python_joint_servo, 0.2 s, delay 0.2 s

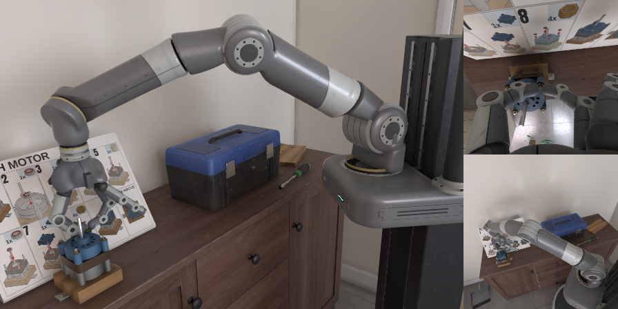R joints -16 53 -20 64 -5 79 117, 756 63 115, 0 -1 -100, -80 -60 1, 3, tips 0 -15 159, 30 121 160, 0 11 161, -30 125 157. Torso joints 724. Base. Camera 473 915 555, -7 -95 -31, -100 8 -3
arm.servo_j([-0.276, 0.920, -0.350, 1.109, -0.094, 1.374, 2.047])
arm.gripper.move(0.003)
arm.move_thumb(0.000, -0.015, 0.159)
arm.move_index(0.030, 0.121, 0.160)
arm.move_middle(0.000, 0.011, 0.161)
arm.move_ring(-0.030, 0.125, 0.157)
torso.move(0.724)
base.move(0.000, 0.000, 0.000)

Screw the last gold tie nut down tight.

arm.servo_j([-0.340, 0.945, -0.484, 1.109, 0.023, 1.397, 2.528])
arm.gripper.move(0.000)
arm.move_thumb(0.000, -0.008, 0.154)
arm.move_index(0.030, 0.117, 0.164)
arm.move_middle(0.000, -0.001, 0.153)
arm.move_ring(-0.030, 0.117, 0.164)
